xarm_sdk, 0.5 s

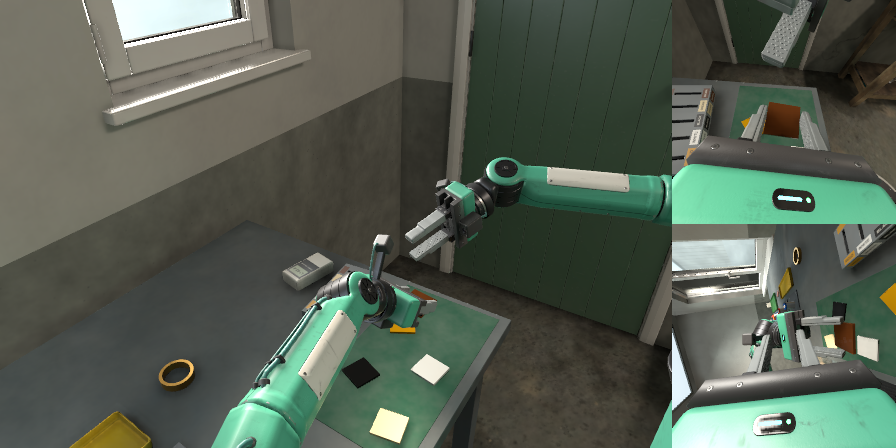R 498 -419 212, 49 82 -29, -8 -29 -95, 36. L 484 -395 113, -22 -82 -53, -97 26 -1, 49. Camera 258 248 685, 44 -73 -52, -87 -48 -5
right.set_servo_cartesian([498.1, -418.5, 212.3, -107.1, -4.6, -29.2])
right.set_gripper_position(278)
left.set_servo_cartesian([484.4, -394.5, 113.5, -179.5, -58.2, -105.6])
left.set_gripper_position(378)

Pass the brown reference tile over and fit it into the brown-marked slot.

right.set_servo_cartesian([519.8, -383.1, 200.8, -107.0, -4.6, -29.2])
left.set_servo_cartesian([546.5, -324.0, 175.5, -180.1, -67.1, -104.5])
left.set_gripper_position(302)
